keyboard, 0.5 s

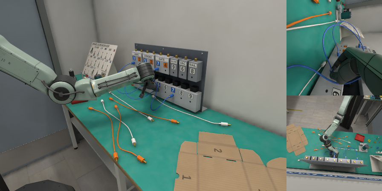R 53 374 913, 61 64 47, -61 0 79, 0, tips 19 44 148, 22 70 149, 8 54 76, -14 52 67. Base. Camera 1194, -2 41 91, 100 5 0

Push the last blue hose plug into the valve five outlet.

> z11 thumb -4 -42 15 index -7 39 16 middle -1 -2 13 ring 0 -4 13
